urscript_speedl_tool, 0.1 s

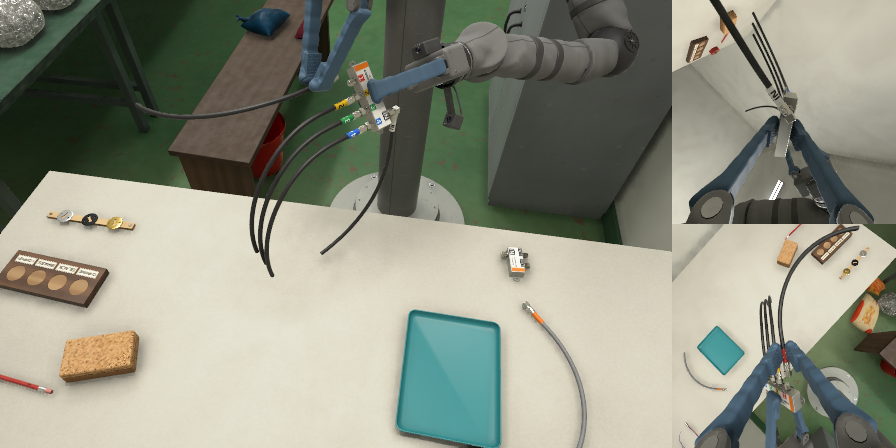R -41 390 561, -30 91 -27, -64 1 76, 6. L 36 444 597, -78 -15 -61, 54 -66 -52, 16. Camera 753, -3 78 62, 100 4 0

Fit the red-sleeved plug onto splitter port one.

speedl(in_tool([0.000, 0.000, 0.000, 0.00, 0.00, 0.00]), a=5) # right
rq_move(250) # right
speedl(in_tool([0.000, 0.000, 0.000, 0.00, 0.00, 0.00]), a=5) # left
rq_move(255) # left
